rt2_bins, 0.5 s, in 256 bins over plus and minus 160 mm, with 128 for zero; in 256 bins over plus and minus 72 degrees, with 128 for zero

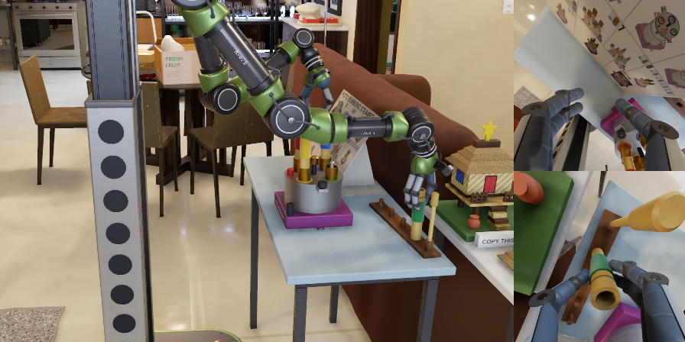R 691 -123 876, -4 -3 -100, -81 -59 5, 24, tips 0 -20 145, 12 21 147, -12 21 147. L 490 359 1010, 0 1 -100, 70 -72 -1, 45, tips 0 32 146, 12 -30 147, -12 -31 147. Base. Camera 103 -1559 1501, 9 94 -34, 100 -9 1

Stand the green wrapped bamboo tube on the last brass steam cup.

0 128 128 154 128 128 128 235 128 127 128 128 128 128 128 128 128 128 128 128 128 128 128 163 128 128 128 128 128 128 128 128 128 128 128 128
